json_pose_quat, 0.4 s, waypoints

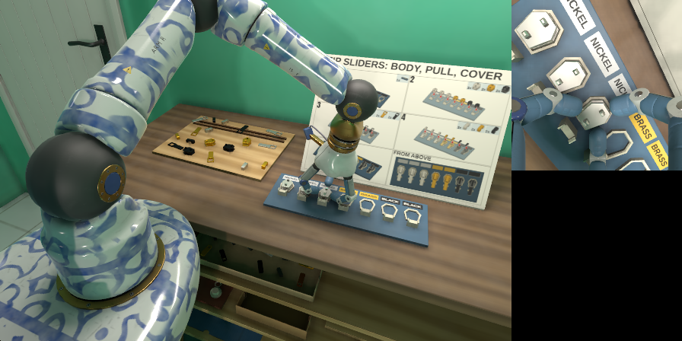R 447 -255 18, 15 15 -98, 50 -87 -6, 31, tips 0 -24 132, 21 11 132, -20 13 132. Base. Camera -166 -344 496, 76 33 -57, 39 -92 -2
{"arm": {"position": [0.447, -0.255, 0.018], "rotation": [0.055, -0.961, -0.253, -0.092], "gripper": 0.031, "thumb": [0.000, -0.024, 0.132], "index": [0.021, 0.011, 0.132], "middle": [-0.020, 0.013, 0.132]}, "base": [0.000, 0.000, 0.000]}

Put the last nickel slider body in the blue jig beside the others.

{"arm": {"position": [0.452, -0.237, 0.047], "rotation": [0.053, -0.956, -0.274, -0.093], "gripper": 0.033, "index": [0.021, 0.012, 0.132], "middle": [-0.022, 0.012, 0.132]}}
